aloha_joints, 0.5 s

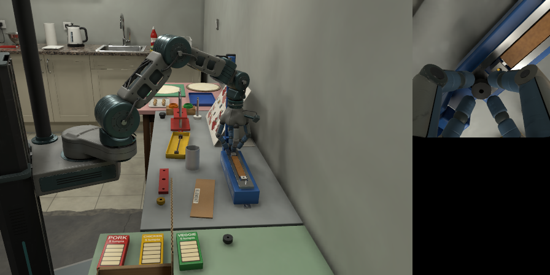R joints 57 -62 38 83 0 59 -153, 602 -100 89, 0 0 -100, -93 37 0, 31, tips 0 -26 157, 25 0 157, 0 25 157, -25 0 158. Torso joints 569. Base. Camera -41 -1092 608, 43 82 -39, 89 -45 3
[0.997, -1.086, 0.657, 1.449, 0.003, 1.036, -2.676, 0.20, 0.000, -0.026, 0.157, 0.025, 0.000, 0.157, 0.000, 0.025, 0.157, -0.025, 0.000, 0.158, 0.569, 0.000, 0.000, 0.000]

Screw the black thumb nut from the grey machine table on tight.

[1.000, -1.090, 0.663, 1.447, 0.004, 1.033, -2.870, 0.20, 0.000, -0.026, 0.157, 0.026, 0.000, 0.157, 0.000, 0.024, 0.157, -0.025, 0.000, 0.158, 0.569, 0.000, 0.000, 0.000]
